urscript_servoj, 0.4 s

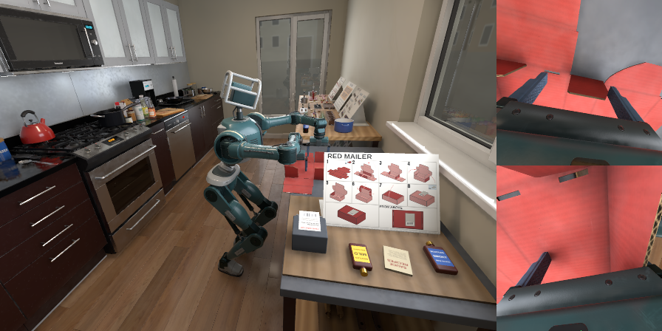R joints 92 13 -94 108 87 -80 2, 356 44 12, 5 11 -99, -100 -7 -6, 110. L joints 91 43 -85 98 92 -96 -31, 473 192 54, -1 0 -100, 100 6 -1, 110. Torso joints 253. Base. Camera 525 -1271 648, -31 85 -42, 95 32 -6
servoj([1.6090, 0.2212, -1.6390, 1.8922, 1.5271, -1.4019, 0.0363]) # right
rq_move(1) # right
servoj([1.5833, 0.7511, -1.4852, 1.7157, 1.5986, -1.6694, -0.5428]) # left
rq_move(0) # left
set_torso([0.253])
set_base([0.000, 0.000, 0.0000])

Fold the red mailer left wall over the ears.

servoj([1.5808, 0.2223, -1.6481, 1.8603, 1.5485, -1.3923, -0.0055]) # right
rq_move(0) # right
servoj([1.5878, 0.7622, -1.4749, 1.7399, 1.6183, -1.6830, -0.5285]) # left
set_torso([0.252])
